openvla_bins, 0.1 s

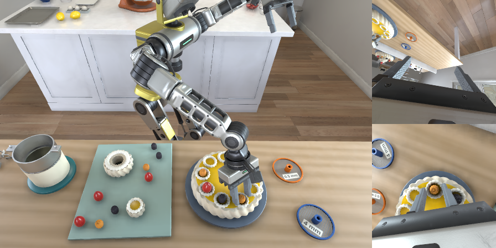R 166 215 647, 19 88 42, -83 38 -41, 38. L 376 -378 836, 34 92 19, 83 -38 41, 110. Camera 692, 1 -72 -70

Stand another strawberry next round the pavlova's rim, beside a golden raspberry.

127 124 124 128 128 128 89 128 128 128 128 128 128 255
